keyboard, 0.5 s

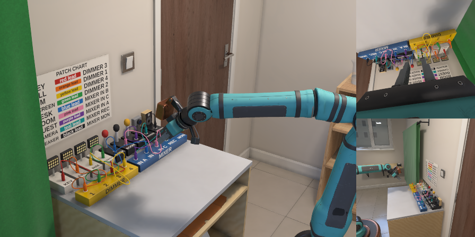R -40 717 1397, -55 74 38, -57 0 -82, 30. Camera 949, 1 41 91, 100 -2 0

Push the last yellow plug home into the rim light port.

esc
